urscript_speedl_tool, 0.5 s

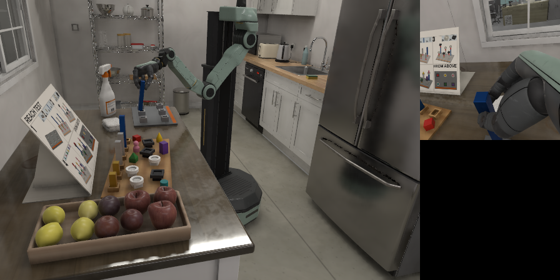R -320 353 1491, 7 69 -72, -97 -12 -21, 5, tips 20 39 148, 22 73 150, 8 54 76, -13 51 68. Base. Camera 1462, 2 39 92, 100 -4 0

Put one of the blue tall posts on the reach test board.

speedl(in_tool([-0.010, 0.000, 0.007, 0.13, -0.04, 0.32]), a=5)
rq_move(255)
set_thumb([0.000, 0.000, 0.000])
set_index([0.000, 0.000, 0.000])
set_middle([0.000, 0.000, 0.000])
set_ring([0.000, 0.000, 0.000])
set_base([0.000, 0.000, 0.000])
